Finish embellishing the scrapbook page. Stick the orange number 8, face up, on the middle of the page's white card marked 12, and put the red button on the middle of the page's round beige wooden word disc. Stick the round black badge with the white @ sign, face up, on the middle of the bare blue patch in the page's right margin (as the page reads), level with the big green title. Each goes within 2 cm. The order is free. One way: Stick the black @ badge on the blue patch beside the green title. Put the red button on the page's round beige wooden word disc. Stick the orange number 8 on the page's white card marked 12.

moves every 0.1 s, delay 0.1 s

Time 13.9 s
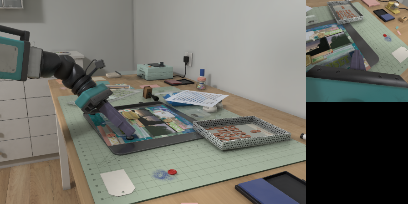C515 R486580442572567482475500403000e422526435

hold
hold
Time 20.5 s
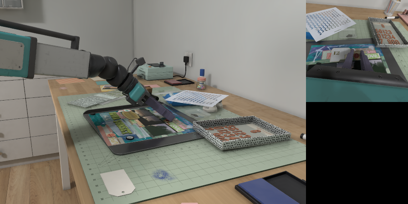C515 R517580482576564513517500401026e449530454

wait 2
R506488501
R514477502500499500510
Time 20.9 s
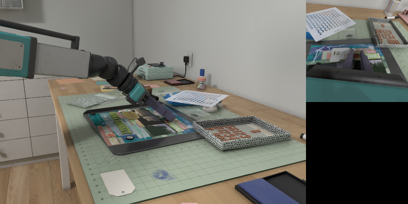C515 R517580482576564513517500401026e449530454

R527474499501498499500
R539479495501498499500
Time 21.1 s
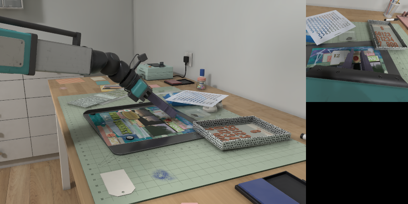C515 R520576482576564513518500402026e451526454

R548486491500497499500
R551493488500496498500
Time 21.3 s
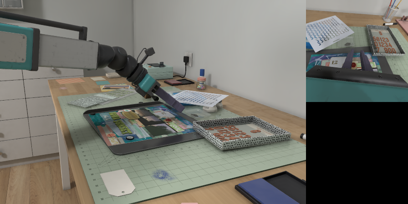C515 R528571481576563515519500402029e458523452

R550498485501496498500
R549500483501497498500
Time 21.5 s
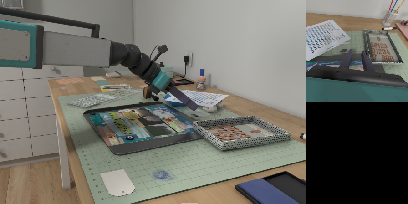C515 R538569479576563517522500402036e468522450

R549500481500497498500
R548500479500496499500
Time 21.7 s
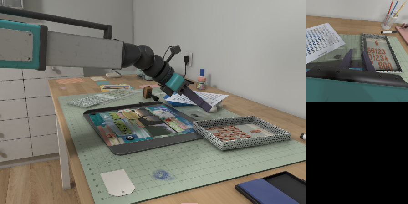C515 R549569475576562519524500403036e477523446

R547499477500496499500
R546500475501497498500
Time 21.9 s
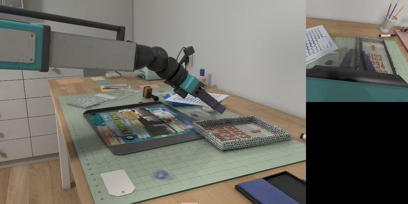C515 R559570471576561521527500404036e486523441

R544504473501497498500
R541509472500497499500
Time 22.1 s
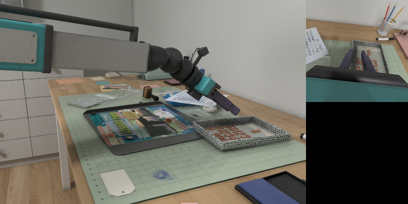C515 R569569466576560523529500404036e495524436

R532517476500497499500
R521523481
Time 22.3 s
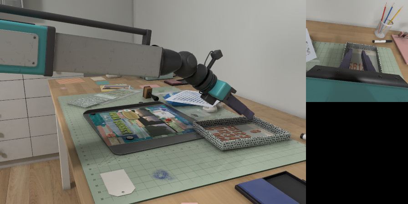C515 R577571460576560525531500405036e503525430

R510522488
R502516494
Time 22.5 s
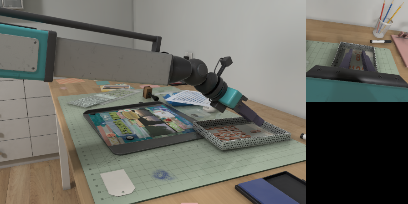C515 R582576456576559527533500406036e508530425

R499509498
R500504499
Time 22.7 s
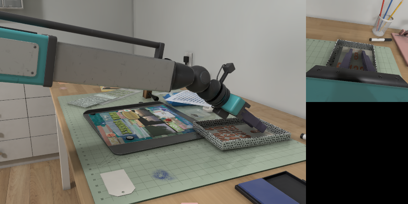C515 R583580454576559527533500406036e508533424

R500502500500500500500
hold
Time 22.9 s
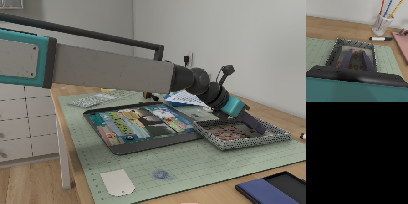C515 R583580454576559527533500406036e508534424

hold
hold
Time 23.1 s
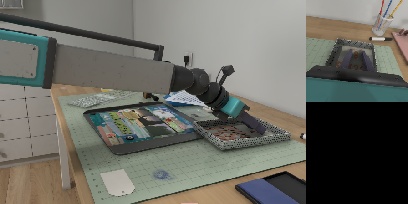C515 R583580454577558527533500406036e508534424

R500502500500500500495
R500501500
hold
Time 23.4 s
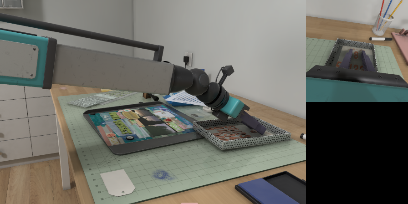C515 R583580454577558527533500406036e508534424

hold
R500501500500500501481
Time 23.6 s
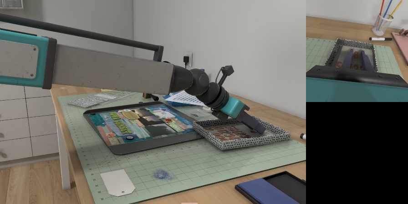C515 R583580454577558527533500406031e508534424

hold
hold
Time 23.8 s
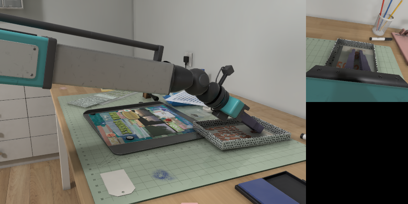C515 R583580454577558527533500406017e508534424

hold
R501501500500500500495
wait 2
R500494500
R500487500
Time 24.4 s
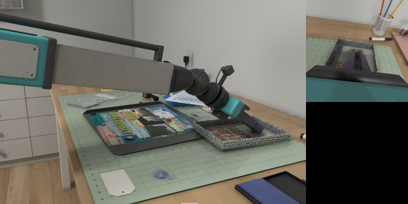C515 R583580454577558527533500406016e508534424

R500478500
R500476500
